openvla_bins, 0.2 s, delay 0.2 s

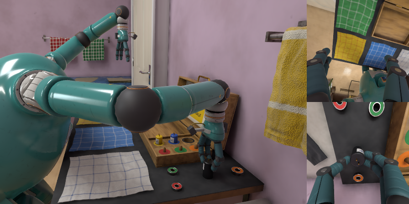R 183 195 688, -1 97 26, -26 -26 93, 29, tips 0 -25 146, 12 23 147, -12 19 147. L -166 -241 1170, -2 97 25, 45 23 -86, 126, tips 0 75 145, 12 -74 147, -12 -74 147. Base. Camera 413, 2 -97 -25

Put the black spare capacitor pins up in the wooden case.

128 128 128 128 128 128 23 128 128 128 128 127 128 128 127 128 128 128 128 128 128 128 255 128 128 128 128 128 128 128 128 128 128 128 128
